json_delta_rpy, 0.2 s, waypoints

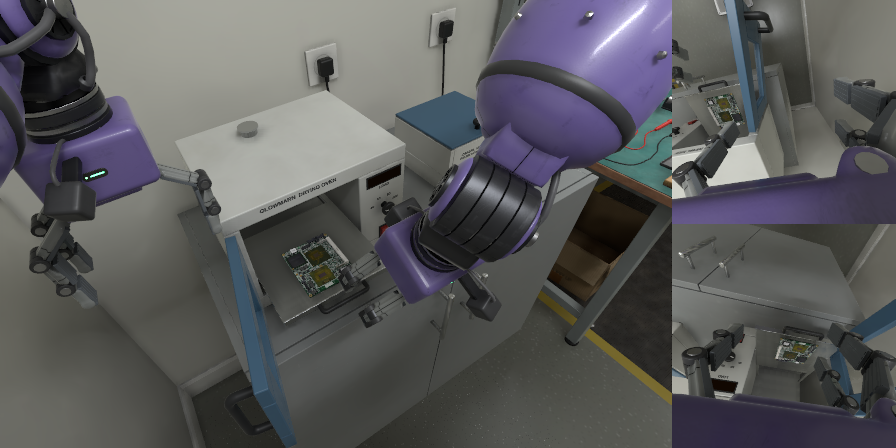R 507 39 160, 45 0 -89, 0 100 0, 109. L 607 298 294, 0 0 -100, 0 100 0, 128. Camera 254 243 591, 64 -32 -69, -51 -86 -8

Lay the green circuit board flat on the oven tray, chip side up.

{"done": true}
